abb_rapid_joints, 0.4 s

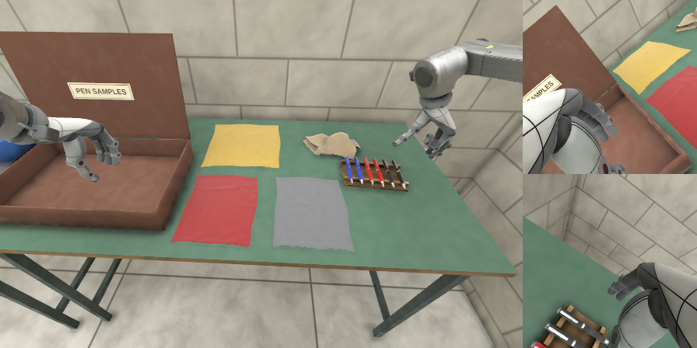R joints 86 77 -94 68 -92 88 -67, 634 -532 955, 7 25 -97, -25 -93 -26, 101, tips 9 -7 134, 26 109 136, 6 110 135, -11 44 72. L joints 73 90 -63 116 -97 58 -146, 552 291 1033, 0 0 -100, -97 26 0, 39, tips 14 -23 134, 25 -78 136, 6 -78 135, -11 -79 131. Torso joints 667. Base. Camera 134 -10 1372, 72 -9 -69, -12 -99 0
T_ROB_R: MoveAbsJ [86.1,76.9,-94.5,67.9,-92.1,87.9,-67.5], vmax, fine, tool0;
T_ROB_R: g_MoveTo 100.7;
T_ROB_R: Set_thumb [9.2,-7.0,133.7];
T_ROB_R: Set_index [25.8,109.4,135.5];
T_ROB_R: Set_middle [6.5,110.4,135.3];
T_ROB_R: Set_ring [-11.1,43.8,71.7];
T_ROB_L: MoveAbsJ [73.3,89.7,-63.1,115.6,-96.6,58.2,-146.1], vmax, fine, tool0;
T_ROB_L: g_MoveTo 39.3;
T_ROB_L: Set_thumb [14.1,-22.9,133.8];
T_ROB_L: Set_index [24.7,-78.4,135.6];
T_ROB_L: Set_middle [6.3,-78.4,135.3];
T_ROB_L: Set_ring [-11.2,-79.3,131.3];
Set_torso [667.3];
Set_base [0.0,0.0,0.0];

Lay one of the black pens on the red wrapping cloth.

T_ROB_R: MoveAbsJ [84.1,76.3,-94.6,68.0,-92.4,85.9,-66.6], vmax, fine, tool0;
T_ROB_R: g_MoveTo 75.6;
T_ROB_R: Set_thumb [10.5,2.9,134.0];
T_ROB_R: Set_index [25.7,92.0,135.5];
T_ROB_R: Set_middle [6.5,92.8,135.3];
T_ROB_R: Set_ring [-11.1,43.9,71.7];
T_ROB_L: g_MoveTo 39.6;
T_ROB_L: Set_thumb [14.3,-22.6,133.6];
T_ROB_L: Set_index [24.7,-79.0,135.3];
T_ROB_L: Set_middle [6.3,-78.3,135.3];
T_ROB_L: Set_ring [-11.3,-80.0,131.3];
Set_base [0.1,0.1,0.0];
